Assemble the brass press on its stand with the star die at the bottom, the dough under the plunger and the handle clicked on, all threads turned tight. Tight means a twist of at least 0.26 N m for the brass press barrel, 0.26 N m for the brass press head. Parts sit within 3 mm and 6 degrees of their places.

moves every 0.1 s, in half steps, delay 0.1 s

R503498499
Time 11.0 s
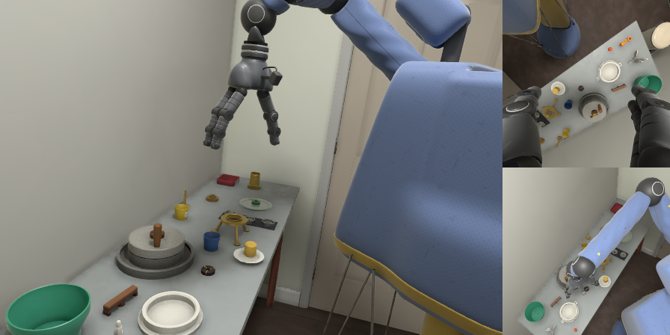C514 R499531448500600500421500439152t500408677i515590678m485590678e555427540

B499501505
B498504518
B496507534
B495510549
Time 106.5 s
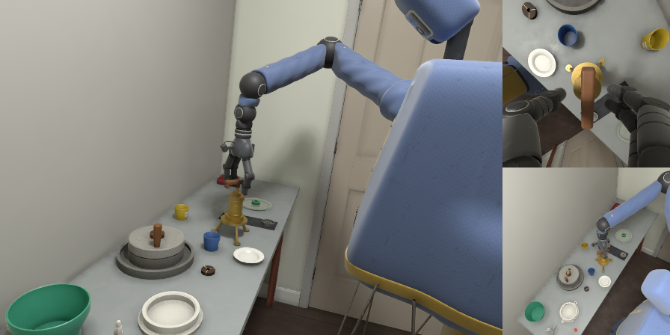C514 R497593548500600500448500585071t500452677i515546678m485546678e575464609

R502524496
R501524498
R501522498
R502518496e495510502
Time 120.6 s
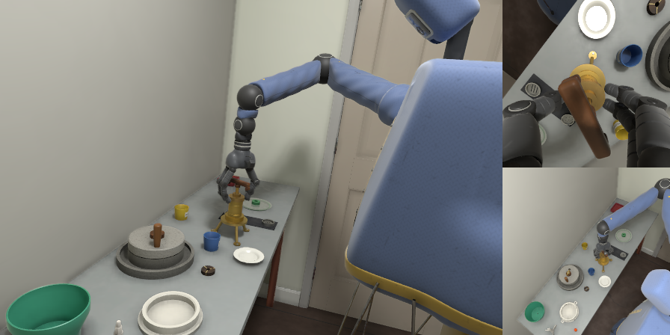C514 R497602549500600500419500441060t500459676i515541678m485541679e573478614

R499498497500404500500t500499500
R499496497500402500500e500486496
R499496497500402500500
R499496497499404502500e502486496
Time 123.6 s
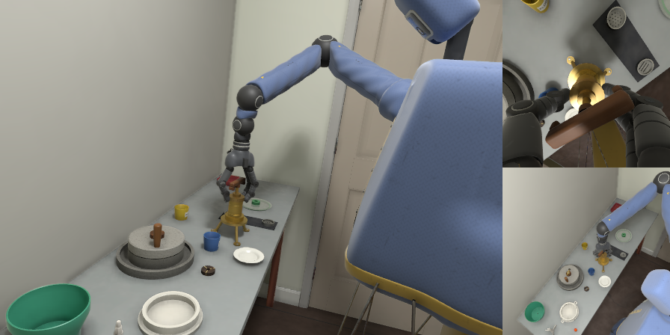C514 R497603548500600500588500547049t500463676i515535678m485534678e570463607

R501496498500560500500e505512509
R503496499500580500500
R501496498502594501500m500475492e504520510
R503496499502598501500
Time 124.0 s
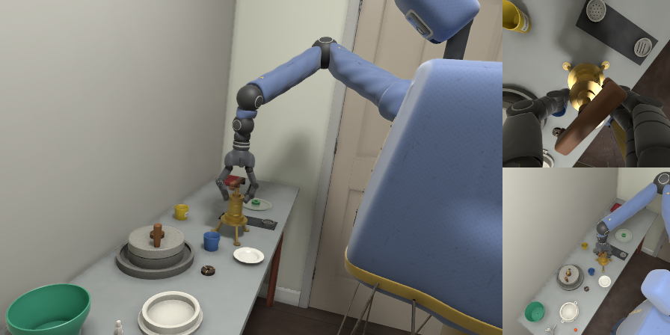C514 R497603549500600500600500501049t500463676i515535678m485534678e571466608

R503496499500598500500e508520512
R503496499500598500500
R503496499500598500500
R503496499500598500500e508522512
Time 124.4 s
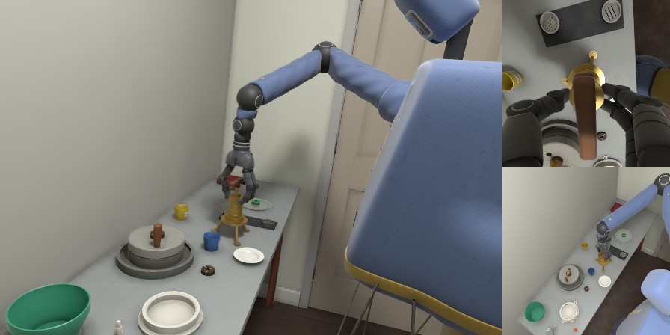C514 R497603549500600500575500434049t500463676i515535678m485534678e572470611

R503496499501598498500
R505496498501598498500e503516508
R505496498500598500500
R505496498500596500500e504518506
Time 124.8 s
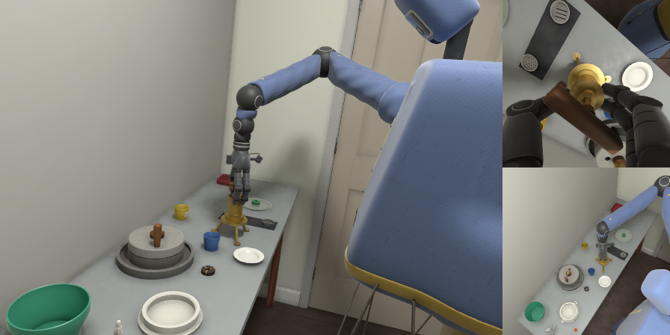C514 R497603549500600500521500402049t500463676i515535678m485534678e572473612

R505496498501596498500
R505496498501598498500
R506496496501598498500e503520508
R506496496501598498500
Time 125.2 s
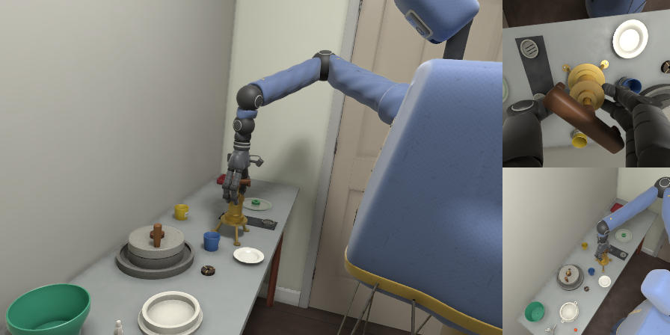C514 R497603549500600500451500413049t500463676i515535678m485534678e573477613

R504496495501592498500e502514505
R504496495500578500500
R504496495500562500500
R504496495501548498500
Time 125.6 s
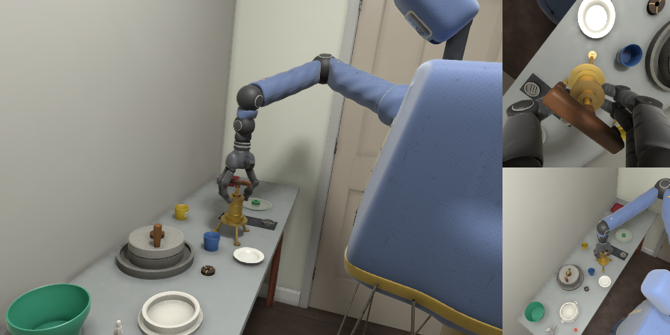C514 R497603549499600500406499466049t500464676i515535678m485535678e574480615

R504496495501538498500e499504502
R502496494501532498500
R504496495501524498500
hold
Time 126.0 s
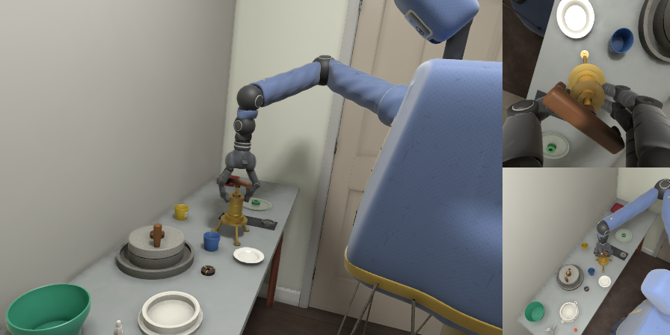C514 R497603549500600500400500492049t500464676i515535678m485535678e574481615

hold
R503496497500512500500
R502496496500520500500
R503496499501524498500m500472492
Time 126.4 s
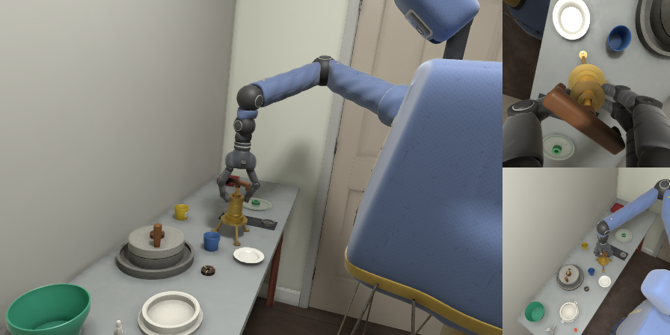C514 R497603548499600500400499498049t500464676i515535678m485536678e574481615

R503496499501524498500
R503496499500518500500
hold
hold
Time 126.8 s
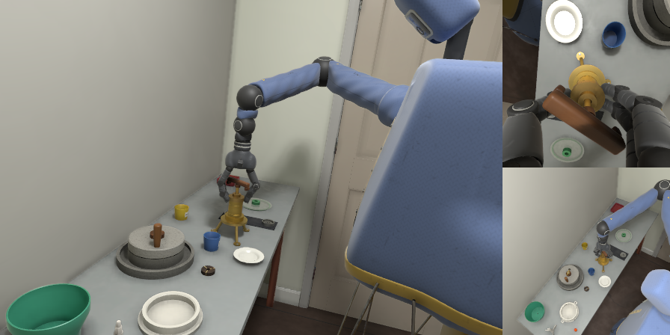C514 R497603548500600500400500508049t500464676i515534678m485537678e574482615

hold
Rt500523493i500481495m500477494
R502496501501506498500t500508498i500494499m500492499
Rt500499500i500501500m500501500
Rt500498500i500502500m500502500
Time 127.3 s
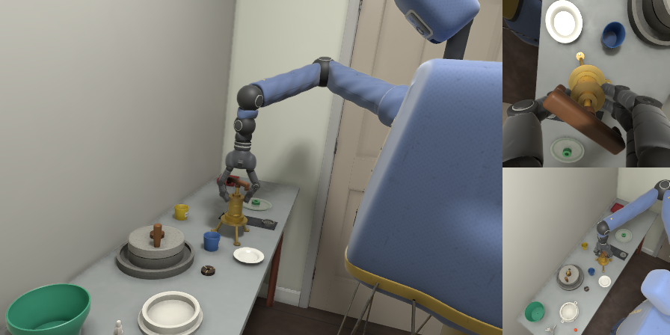C514 R497603548500600500400500508050t500463676i515535678m485537678e574482615

R502498501500504500500t500497500i500503500m500503500
R501498498t500496500i500503500m500503500
R501490498t500488500i500512500m500511500
R502480496t500481500i500523499m500518499e505484498
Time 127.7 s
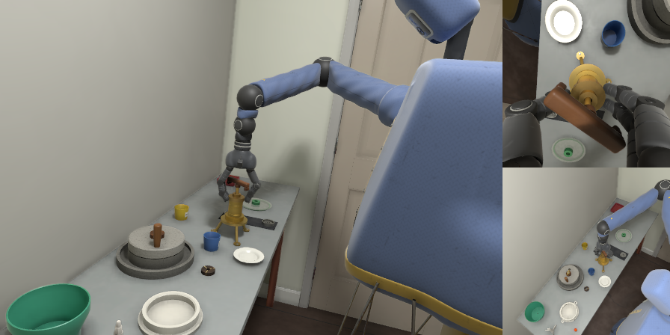C514 R497603549500600500400500509057t500460676i515539678m485540679e574482615

R502466496t500475500i500528499m500524499e506458490
R500454496t500479500m500520499e507440483
R499444497i500511500m500513500e514448488
R501436498t500494500e516460492
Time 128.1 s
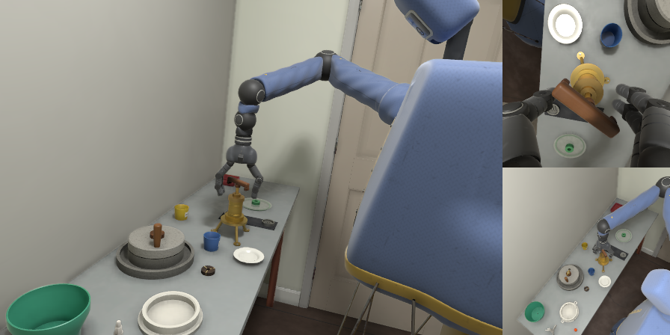C514 R497595549500600500400500510110t500434677i515567678m485565678e576471613

R501426498500502500500e520462493
R501420498e522454490
R501426498e521436481
R500436496e518436477
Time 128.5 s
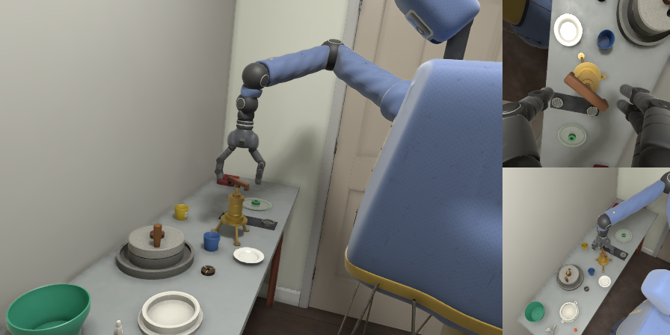C514 R498582549500600500401500511116t500430677i515569678m485569678e579463611

R500452496
R499470497501502498500
R500488500
R501496498500500500500
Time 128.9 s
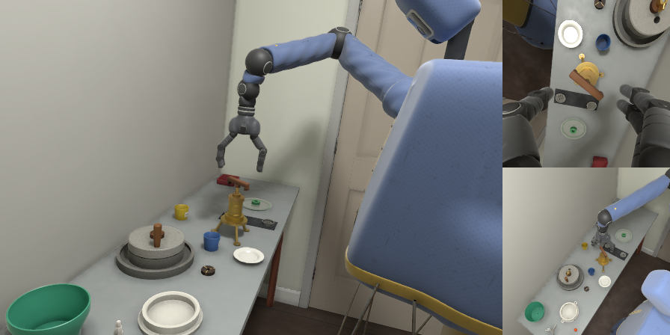C514 R497572548500600500401500511116t500430677i515569678m485569678e582454608

hold
hold
hold
hold
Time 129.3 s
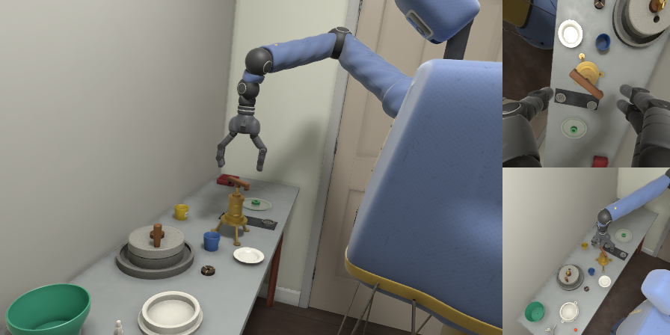C514 R497572549500600500401500511116t500430677i515569678m485569678e582454608

hold
hold
hold
hold
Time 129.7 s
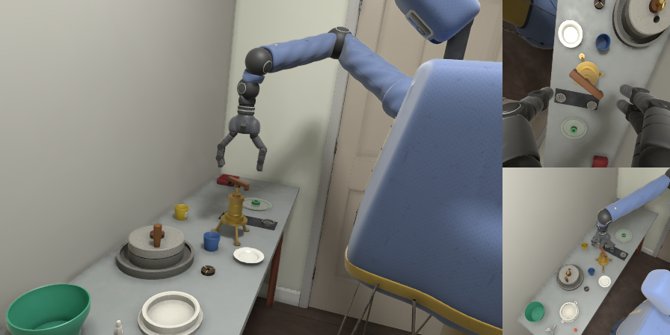C514 R497572549500600500401500511116t500430677i515569678m485569678e582454608

hold
hold
hold
hold
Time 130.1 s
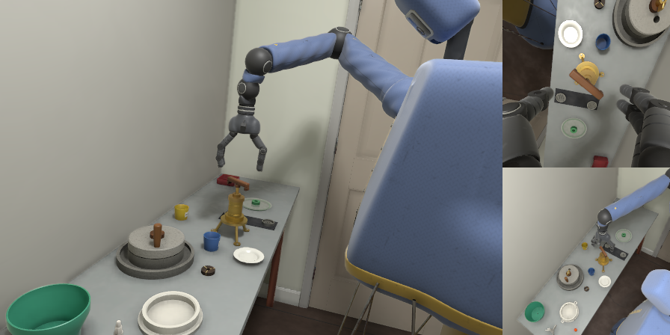C514 R497572549500600500401500511116t500430677i515569678m485569678e582454608

done
